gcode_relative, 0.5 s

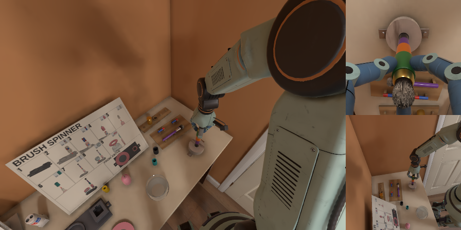R 378 -34 159, 0 -1 -100, 0 100 -1, 20, tips 0 -17 145, 15 8 145, -16 10 145. Base. Camera 46 189 728, 62 -18 -77, -28 -96 0

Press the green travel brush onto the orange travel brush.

G91 G1 X-0.3 Y0.0 Z-0.7 A0.0 B0.0 C0.0 S25.6
M100 (thumb) 0.0 -23.5 11.1
M100 (index) 27.3 15.2 17.2
M100 (middle) -28.3 16.3 17.4
